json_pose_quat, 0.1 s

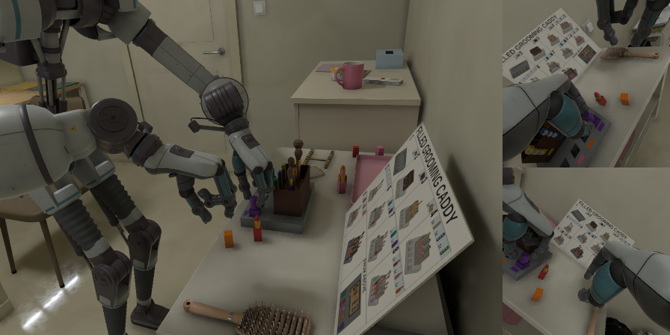R 591 -274 154, 22 4 -97, 96 17 22, 13, tips 22 35 154, 23 82 155, 9 54 93. L 605 -88 82, -2 -1 -100, -88 48 1, 13, tips 21 -34 154, 23 -82 155, 9 -53 90. Base. Camera 864 -794 528, -31 84 -44, 95 31 -7
{"right": {"position": [0.591, -0.274, 0.154], "rotation": [0.073, 0.639, 0.761, 0.085], "gripper": 0.013, "thumb": [0.022, 0.035, 0.154], "index": [0.023, 0.082, 0.155], "middle": [0.009, 0.054, 0.093]}, "left": {"position": [0.605, -0.088, 0.082], "rotation": [0.009, 0.510, -0.860, -0.001], "gripper": 0.013, "thumb": [0.021, -0.034, 0.154], "index": [0.023, -0.082, 0.155], "middle": [0.009, -0.053, 0.090]}, "base": [0.000, 0.000, 0.000]}

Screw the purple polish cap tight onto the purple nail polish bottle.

{"right": {"position": [0.591, -0.275, 0.154], "gripper": 0.014, "index": [0.023, 0.083, 0.155]}, "left": {"position": [0.605, -0.089, 0.082], "rotation": [0.000, 0.694, -0.720, 0.000], "gripper": 0.014, "middle": [0.009, -0.054, 0.093]}}
